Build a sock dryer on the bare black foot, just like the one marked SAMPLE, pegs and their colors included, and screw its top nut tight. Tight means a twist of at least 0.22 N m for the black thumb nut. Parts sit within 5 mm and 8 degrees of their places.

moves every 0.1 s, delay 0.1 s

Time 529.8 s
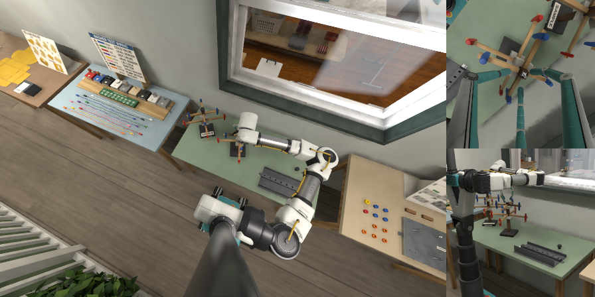C567 R530711361502596528507472596052t500467700i527516699m473516699e609655301

R551521473495466491500
R560532470495460490500
R563537469495457489500
R564539468494456490500e544509441
R564539468494455490500e540506440
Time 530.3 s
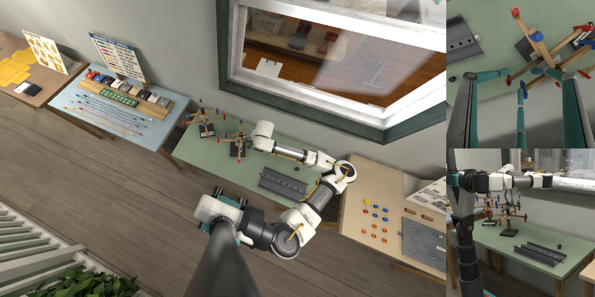C567 R551720351502597523460479589055t500466700i529516699m471517699e624656286

R565539468494455490500e536504439
R564540467494454491500
R565539468495454491500
R565539468495454492500
R565539468495455493500
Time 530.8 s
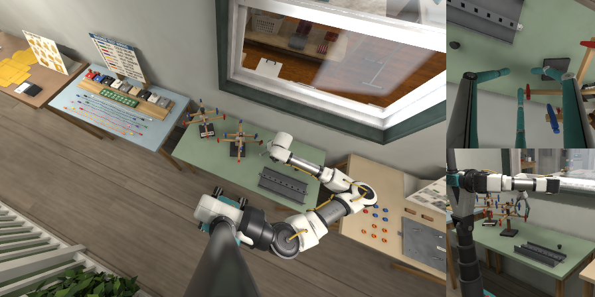C567 R576736339501598517414492551055t500466700i529516699m471517699e637658263

R565539468495455493500
R565539469495454494500e512499449
R565539469495454494500
R565539468495454495500
R565539468495454495500
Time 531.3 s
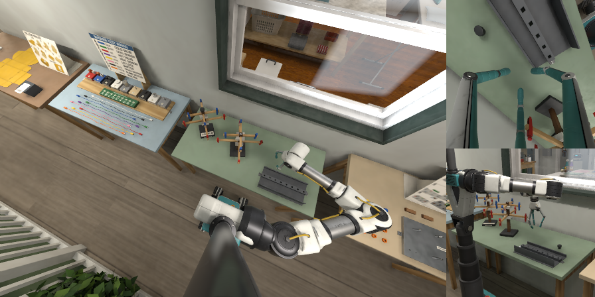C567 R602752328500599511400501492055t500466700i529516699m471517699e644659243

R566539468495454496500
R565539470496454496500
R564539476496454497500
R561537486496454497500e500502497
R557534506496454498500
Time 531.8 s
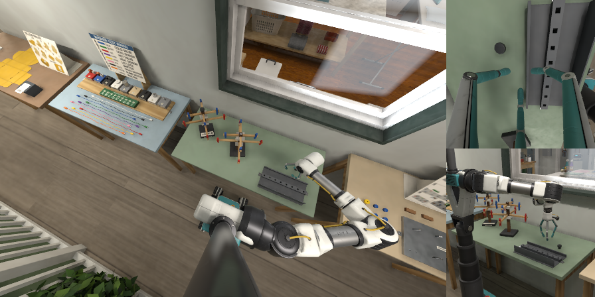C567 R627768317500600505423503436055t500466700i529516699m471517699e645660230

R550531523496457498500
R539524530497465499500
R526516526498474499500
R515508517499484499500
R507503509
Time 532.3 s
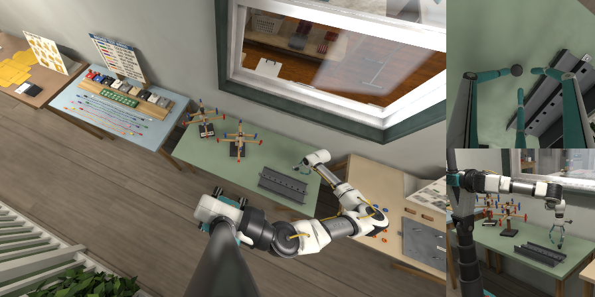C567 R644779324499600500462500407055t500466700i529516699m471517699e643663241

R503501504500496499500
hold
hold
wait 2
R498501500
R498504500
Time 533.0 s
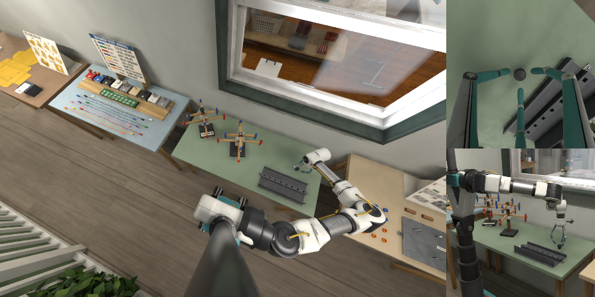C567 R646780326500600500467500406055t500466700i529516699m471517699e643664244

R499509501
R499513501
R499513501
R499511501
hold
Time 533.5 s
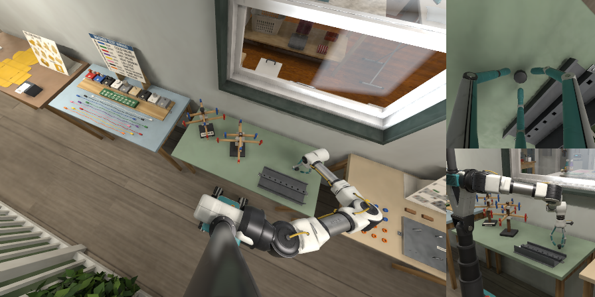C567 R645783326500600500467500405055t500466700i529516699m471517699e642665245

hold
hold
Rt500503500i498499500m502499500
Rt500506500i496498500m504498500
hold
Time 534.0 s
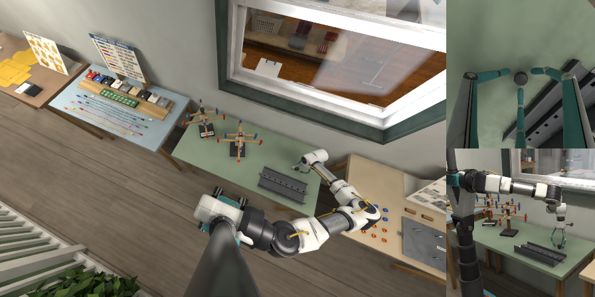C567 R646785326500600500467500406054t500467700i529516699m471517699e642666246

Rt500506500i496498500m504498500
Rt500506500i496498500m504498500
Rt500506500i496498500m504498500
Rt500506500i496498500m504498500
Rt500506500i496498500m504498500
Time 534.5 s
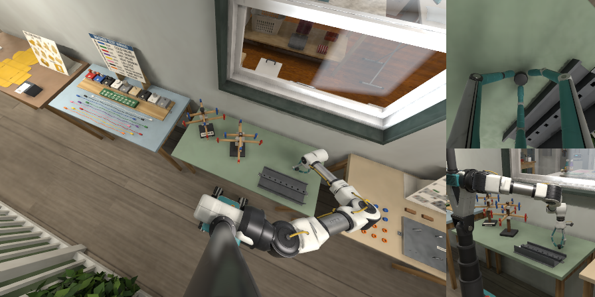C567 R646785326500600500467500406036t500478700i522513699m478513699e642666246

Rt500506499m504498500
Rt500501499i497498500m499500500
Rt500502500i499499500m501498500
Rt500508498i491495497m510493497
Rt500513496i486492495m517490494
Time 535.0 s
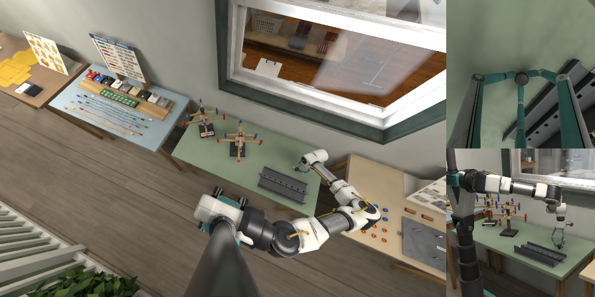C567 R646785326500600500467500406030t500482700i519511699m479512700e642666246

hold
Rm515491495
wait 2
R499493499
R498486500
R495473501500499500500
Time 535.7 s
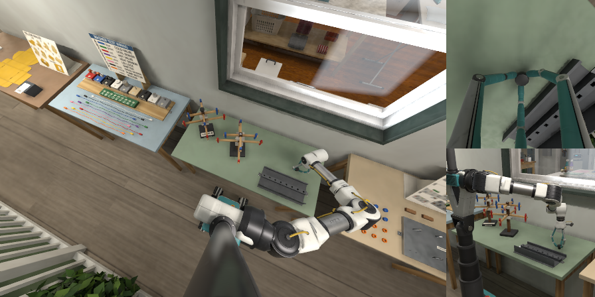C567 R646785326500600500467500406027t500484699i518511699m481512699e642666246

R489462503500498500500e504483493
R476450507500495500500
R463443511500491500500
R453438515500489500500
R449436516500488500500i485492495m516490494
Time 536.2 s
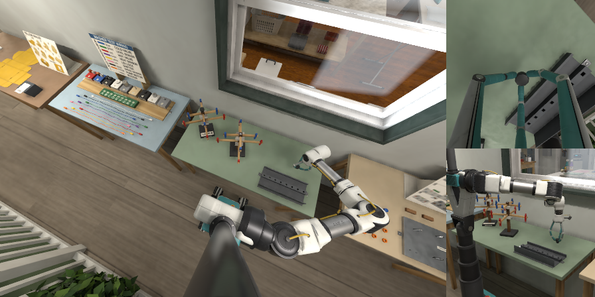C567 R640771328500600500471500404027t500484699i518511699m481512699e643660244

R448436517500488500500i486492496m515490495
R447436517499487500500i485492495m516490494e498476515
R446436517499487500500i486492496m515490495
R446436517499487500500i486492495
R446436517499487500500
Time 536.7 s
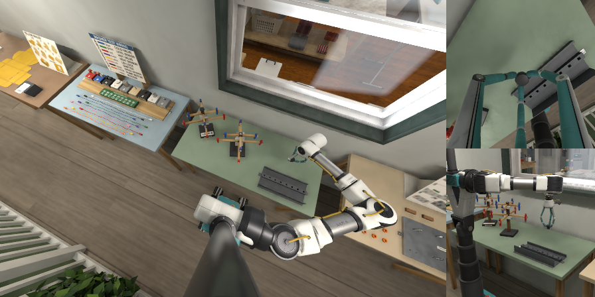C567 R620747335501600501488501401027t500484699i518511699m481512699e643652248

R446436517500487501500
R447436517500487501500
R446438517499487500500e488473530
R444442518499488500500e484471535
R441448519499488500500e481473538
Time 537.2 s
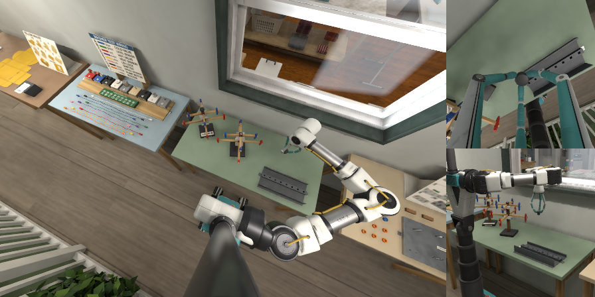C567 R600723341500600501505501400027t500484699i518511699m481512699e639643258

R437458520500488500500e478476540
R433467521500487500500
R428479523500487500500
R424488524500487501500
R421494525500487501500e460496553
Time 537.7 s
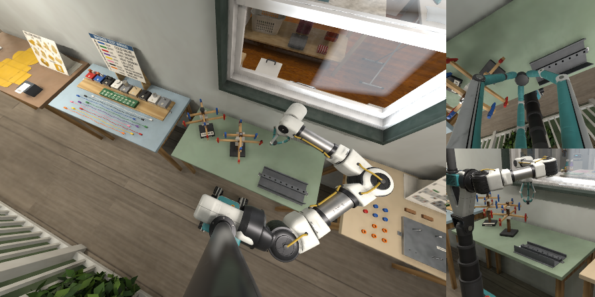C567 R576707349501600500522500402027t500484699i518511699m481512699e630634275

R420497526500487501500e456496552
R419498526500487500500e451495551
R421498525500488500500
R427499523500489500500
R436499520501490501500
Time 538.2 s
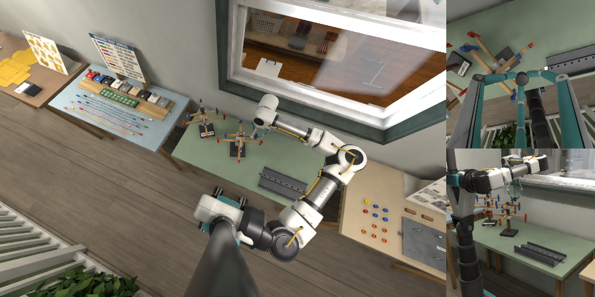C567 R547706358500600499538499408027t500484699i518511699m481512699e612631295

R452499514501492501500
R467499509
R481499505
R489499502
R495499501501499500500
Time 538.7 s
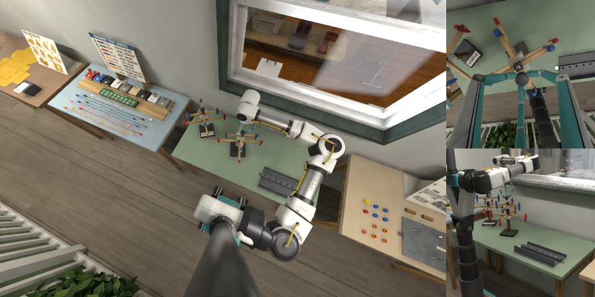C567 R529705364500600500547500412027t500484699i518511699m481512699e600632305

R497499500
Rt500510497i486493495m516491494
hold
hold
hold
hold
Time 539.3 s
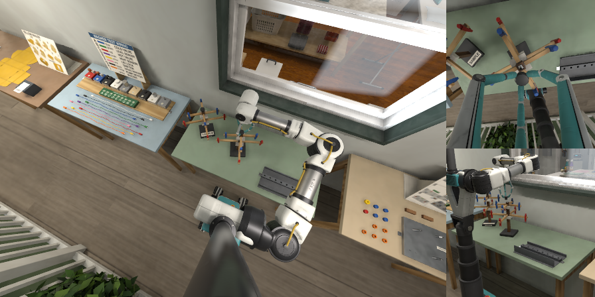C567 R528705364500600501548501412027t500484699i518511699m481512699e599632305

R498500499
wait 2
R500502503e498498501
R502504506499500499500e497501502
R503505509e497502502
R503506509
R501504507
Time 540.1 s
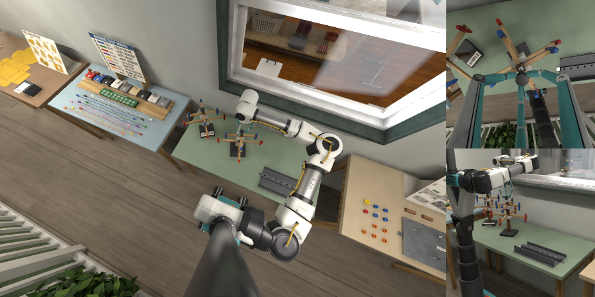C567 R529707366500600500548500412027t500484699i518511699m481512699e598632306

R500502504
R499501501
R499502500
R499504499
R499506499
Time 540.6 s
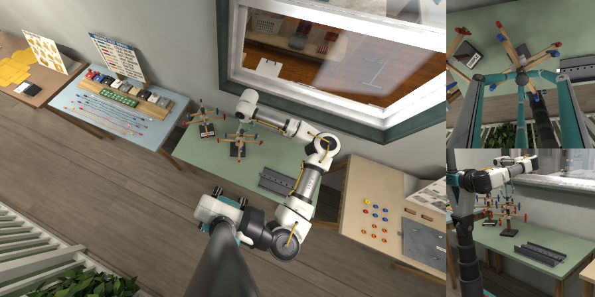C567 R529709367500600500548499412027t500484699i518511699m481512699e597633307

R499506499
R498505499
hold
hold
hold
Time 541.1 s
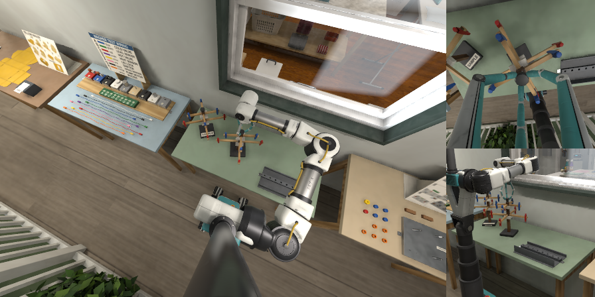C567 R529711367500600500548499412027t500484699i518511699m481512699e597635307

Rt500510497i485493495
R499499499m515491495
hold
R499499499500501500500
R499500499500508500500
R499501499500517500500
R500501499500529500500e501498499
R500501499500541500500
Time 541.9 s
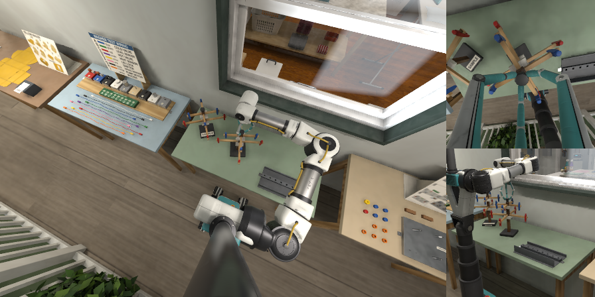C567 R529711367500600500542500409027t500483699i518510699m481512699e598635307

R501501499500554500500t500512497i483493494m517489494
R501501499500564500500t500513496i481492493m519488493e501493498
R501500498500570499500t500515495i479491492m521487491
R501500498500574499500i479491493m521487492e499488498
R500501497500575499500
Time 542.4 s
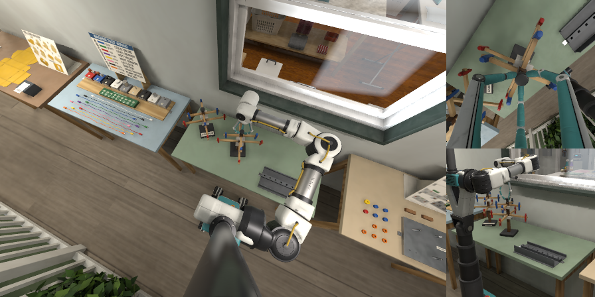C567 R530711368500600500475500403027t500483699i518510698m481512699e598632306

R500500497500575500500
R500500497500575500500e500491498
R499501497500575500500
R499500496500575499500e498488498
R498500496500575499500e497487498
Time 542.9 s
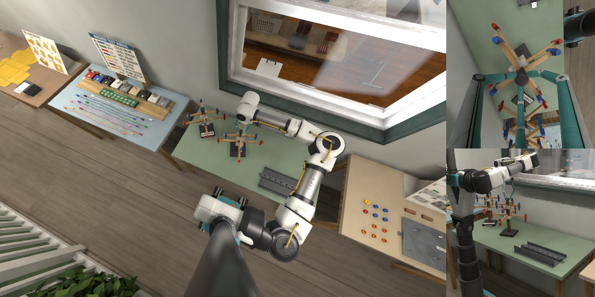C567 R530711367500600500405500469027t500484699i517511698m481512699e598628305

R498500497500575499500e496486498
R497500497500575500500
R497500497500575500500e495487499
R497501498500575500500
R496500498500575500500e493485499
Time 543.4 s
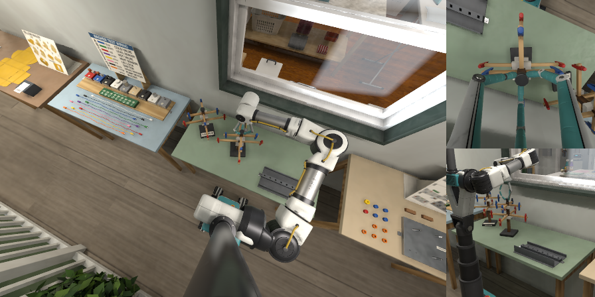C567 R530711366500600500423500563027t500484699i517511698m481512699e597623304

R496501498500575500500e492484499
R496500499500575500500i480489493e491483499
R496500499500575500500e490484499
R496500500500575499500e489484499
R497501500500575499500e488484499
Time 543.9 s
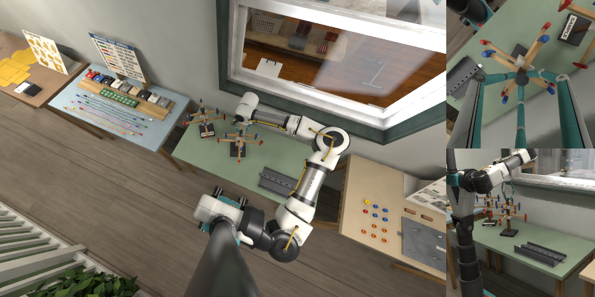C567 R529712366500600500511500599027t500484699i518511698m481512699e593617304

R497500501500575500500
R497501501500575500500e487483499
R498500501500575500500
R498501501500575500500e483480498
R499501501500575499500
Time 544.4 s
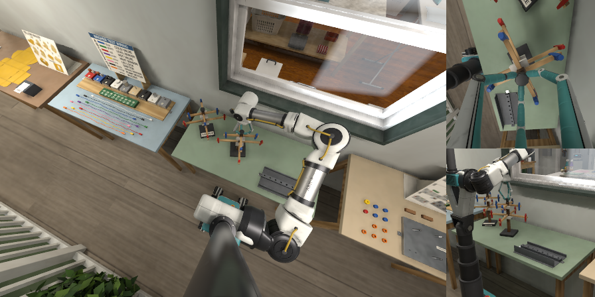C567 R529712366500600500590500544027t500484699i518510699m482512699e588610303

R499501501500573499500t499514496i478491492
R498501500500566499500e460464494
R499501499500557500500e429446488
R499500500500542500500e425449487
hold
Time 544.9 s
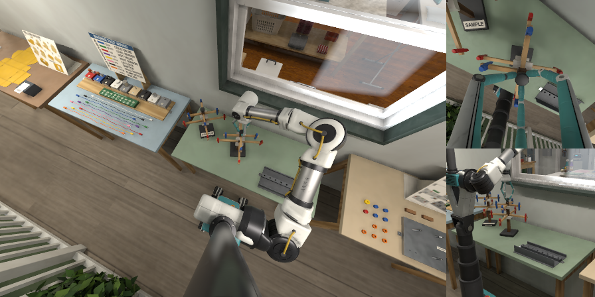C567 R528712367500600499589500455027t500484699i519510698m482512699e576598301

R500500500501512499500i476493492m519485492
hold
hold
R499500499500500500500
Rt500513496i479493493m518488493
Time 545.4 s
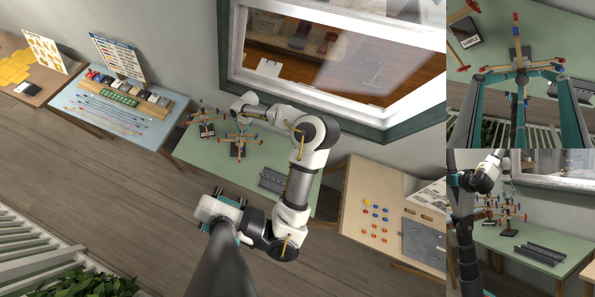C567 R530711367500600500577500436027t500484699i518510698m481511699e563589298

Rt500506498i491497497m508495497
R499500499500500500500t500499500i501500500m500500501
R499500498t500499500m499500500
R500500497500499500500t500499500i501501500m499500500
R500500496500487500500t500499500i501502500m499501500
R500500497500472500500t500498500i502502500m498502500e515507503
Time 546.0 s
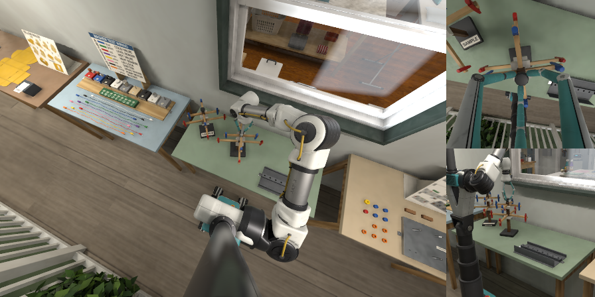C567 R530711367500600500577500436031t500481699i520510698m480512699e564589298

R500499497500453500500t500498500m498501500
R500499499500439500500i501500500m500500499e529517506
R499499499500429500500t500500499i498499500m502499500
R499499500500425500500e532524507
R499499499500423500500
